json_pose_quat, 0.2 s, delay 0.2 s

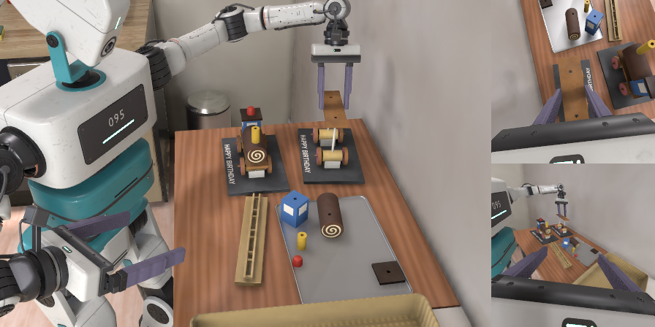R 400 -222 319, 21 91 -35, 98 -21 4, 128. L 433 543 179, 16 -30 -94, -88 -48 0, 57. Base. Camera 846 -671 929, -40 69 -60, 87 49 -2
{"right": {"position": [0.400, -0.222, 0.319], "rotation": [0.346, -0.631, -0.524, -0.455], "gripper": 0.128}, "left": {"position": [0.433, 0.543, 0.179], "rotation": [0.089, 0.846, -0.504, 0.149], "gripper": 0.057}, "base": [0.000, 0.000, 0.000]}

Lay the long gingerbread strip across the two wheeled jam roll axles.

{"left": {"position": [0.434, 0.543, 0.163], "gripper": 0.056}}
